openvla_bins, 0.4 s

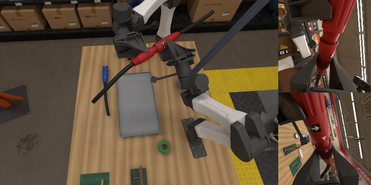R 26 -139 606, 37 78 -50, -4 -53 -85, 34. L 98 -185 631, -33 -93 -17, 40 3 -92, 34. Camera 1700, 1 -48 -87

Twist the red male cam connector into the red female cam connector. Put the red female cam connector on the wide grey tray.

124 129 127 127 129 132 81 121 134 126 126 130 134 83
